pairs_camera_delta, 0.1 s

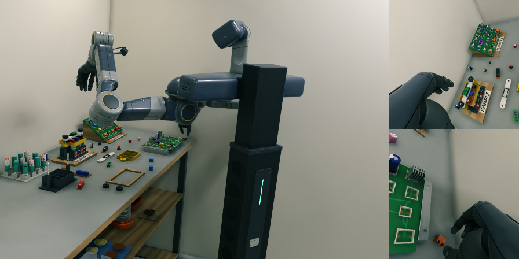R -51 16 2247, 5 92 39, -70 -24 67, 13, tips 14 28 124, 15 66 125, 7 44 74, -10 40 66, -22 39 59. L -403 -154 1666, -8 96 26, 56 26 -79, 96, tips 15 12 123, 21 -106 124, 4 -106 125, -13 -107 122, -28 -104 102. Base. Camera 650, 9 -96 -26

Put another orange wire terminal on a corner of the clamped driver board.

R: position x=-1 y=+9 z=+2 rotation rx=+0.0 ry=-0.1 rz=-0.1 grip=+1 thumb thumb_x=+0 thumb_y=+0 thumb_z=+0 index index_x=+0 index_y=+0 index_z=+0 middle middle_x=+0 middle_y=+0 middle_z=+0 ring ring_x=+0 ring_y=+0 ring_z=+0 little little_x=+0 little_y=+0 little_z=+0 | L: position x=+0 y=+0 z=+0 | base forward=+0 left=+0 turn_left=+0.0
